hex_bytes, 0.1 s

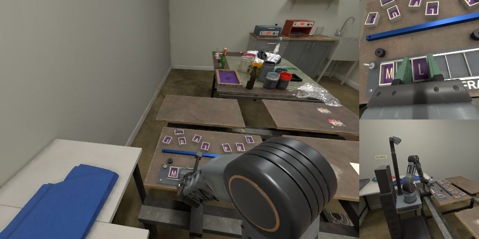R 58 591 396, 11 58 81, 99 -1 -14, 37. Base. Head 9 37. Camera 628, 0 61 79, 100 0 0

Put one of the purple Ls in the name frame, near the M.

7EB7FF80D800800800A2F800800800800800
